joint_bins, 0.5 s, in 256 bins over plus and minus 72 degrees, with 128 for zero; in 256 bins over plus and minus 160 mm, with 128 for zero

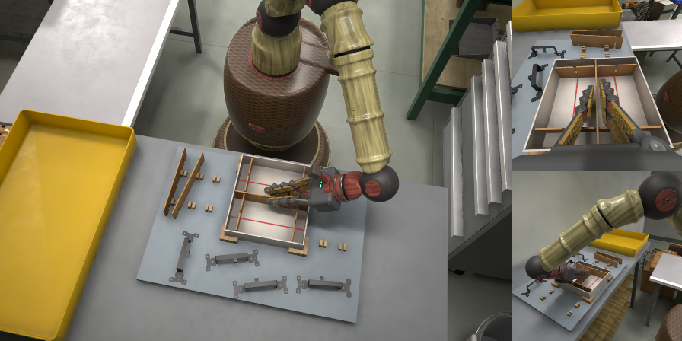R joints -39 23 25 79 -44 87 -45, 567 187 891, 13 -79 -60, -98 -17 1, 12. Torso joints 21. Base. Camera 1030 310 1935, -44 -16 -88, -36 93 0

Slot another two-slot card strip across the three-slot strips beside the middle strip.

129 119 126 132 125 128 120 31 128 128 128 128
